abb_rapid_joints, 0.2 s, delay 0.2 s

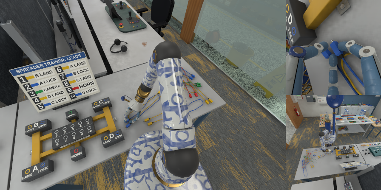R joints 7 54 8 111 38 51 21, 373 148 821, -41 58 -70, 40 -58 -71, 23, tips 0 -20 146, 17 9 146, -17 10 146. Torso joints 569. Base. Camera 11 135 1583, 56 -13 -81, -23 -97 0
MoveAbsJ [6.9,54.1,8.4,110.7,38.2,51.4,21.0], vmax, fine, tool0;
g_MoveTo 23.0;
Set_thumb [0.0,-19.9,146.3];
Set_index [16.6,9.5,146.2];
Set_middle [-17.1,9.5,146.4];
Set_torso [568.9];
Set_base [0.0,0.0,0.0];

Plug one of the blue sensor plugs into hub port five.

MoveAbsJ [10.6,53.2,10.1,115.8,45.2,45.5,19.9], vmax, fine, tool0;
g_MoveTo 22.9;
Set_thumb [0.0,-19.8,146.2];
Set_index [16.8,9.7,146.3];
Set_middle [-16.8,9.5,146.3];
